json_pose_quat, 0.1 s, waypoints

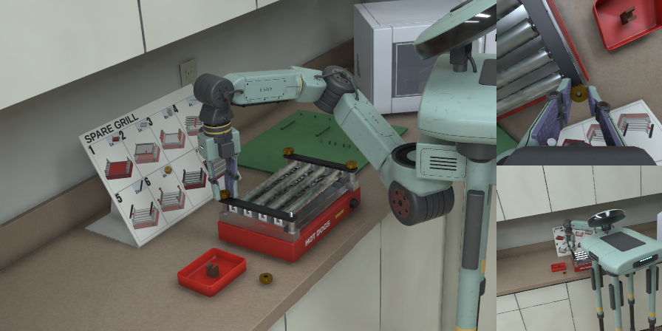R 668 89 134, 0 0 -100, 66 75 0, 25. Base. Camera 32 1466 894, 35 -84 -42, -93 -35 -7
{"arm": {"position": [0.668, 0.089, 0.134], "rotation": [0.001, -0.352, -0.936, 0.001], "gripper": 0.025}, "base": [0.000, 0.000, 0.000]}

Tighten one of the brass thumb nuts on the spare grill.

{"arm": {"rotation": [0.001, -0.657, -0.754, 0.001], "gripper": 0.000}, "base": [0.000, 0.000, -0.001]}
